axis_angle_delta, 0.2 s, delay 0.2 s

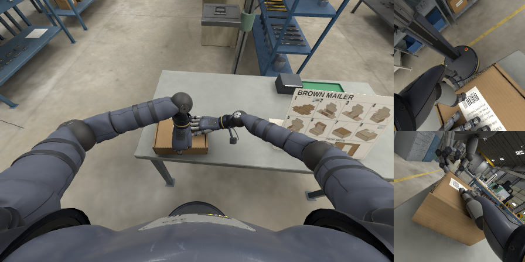R 507 -12 827, 5 38 -92, 7 92 39, 29, tips 56 104 74, 27 143 97, 4 154 101, -18 145 97, -40 123 85. L 418 77 907, 33 3 -94, 94 -6 33, 17, tips 15 -31 125, 24 -62 125, 6 -63 125, -10 -40 66, -21 -39 60. Base. Head 0 59. Camera 115 0 1502, 52 0 -85, 0 -100 0

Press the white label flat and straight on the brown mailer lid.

right position: -0.1 -0.6 -1.8; rotation: -0.96 0.28 -0.02 4.6; gripper: 1.5; thumb: 0.0 0.0 0.0; index: -0.1 -1.2 1.2; middle: -0.2 -1.2 1.1; ring: 0.1 -0.6 0.7; little: 0.0 0.0 0.0
left position: 0.3 0.0 -0.1; rotation: 0.06 1.00 0.01 0.2; gripper: 1.6; thumb: 0.0 0.0 0.0; index: 0.0 0.0 0.0; middle: 0.0 0.0 0.0; ring: 0.0 0.0 0.0; little: 0.0 0.0 0.0
base: 0.0 0.0 0.0
head: -0.1 0.0
